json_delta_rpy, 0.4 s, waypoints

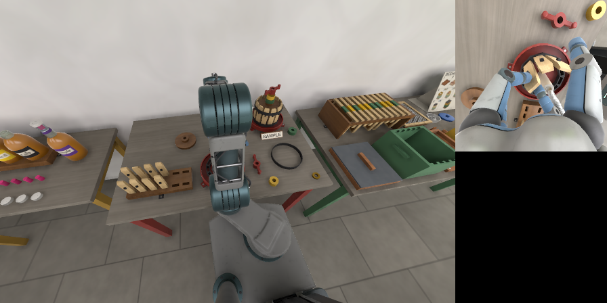R 491 49 187, -7 -10 -99, -85 53 0, 6, tips 0 -11 156, 97 0 156, 0 14 156, -98 0 156. Base. Head -12 54. Camera 12 148 760, 58 -12 -81, -21 -98 0

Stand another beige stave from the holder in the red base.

{"arm": {"position": {"x": -0.1, "y": 0.2, "z": -24.9}, "grip": 0.00, "thumb": {"thumb_x": 0.0, "thumb_y": 12.7, "thumb_z": -7.2}, "index": {"index_x": 0.5, "index_y": 0.0, "index_z": -0.4}, "middle": {"middle_x": 0.0, "middle_y": -20.4, "middle_z": -12.2}, "ring": {"ring_x": -0.7, "ring_y": 0.0, "ring_z": -0.7}}}
